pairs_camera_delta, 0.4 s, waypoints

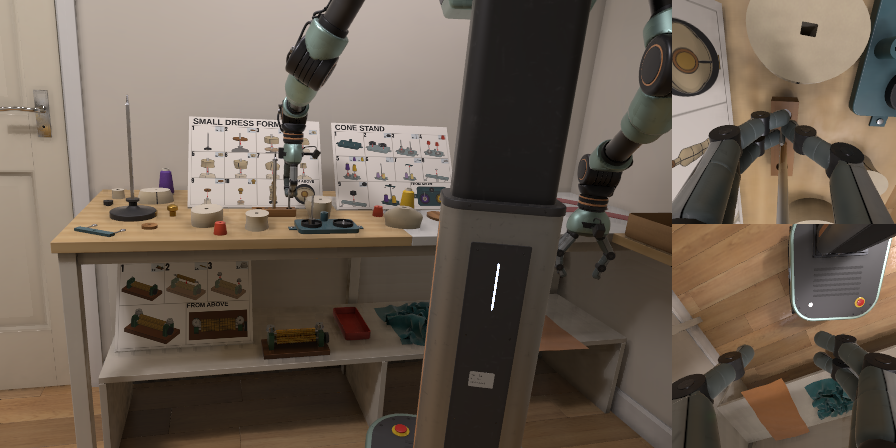R 562 108 1154, -6 96 27, -99 -9 10, 59, tips 0 -39 145, 12 38 146, -12 38 146. L -133 -95 1497, -6 96 26, 22 27 -94, 0, tips 0 6 144, 12 -3 144, -12 -8 146. Base. Camera 1151, 6 -96 -27

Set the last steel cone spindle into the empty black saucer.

R: position x=+0 y=+0 z=+0 grip=+1 thumb thumb_x=+0 thumb_y=+0 thumb_z=+0 index index_x=+0 index_y=+0 index_z=+0 middle middle_x=+0 middle_y=+0 middle_z=+0 | L: position x=+1 y=-6 z=-2 thumb thumb_x=+0 thumb_y=-8 thumb_z=-3 index index_x=+0 index_y=+4 index_z=-1 middle middle_x=+0 middle_y=+10 middle_z=-4 | base forward=+0 left=+0 turn_left=+0.0
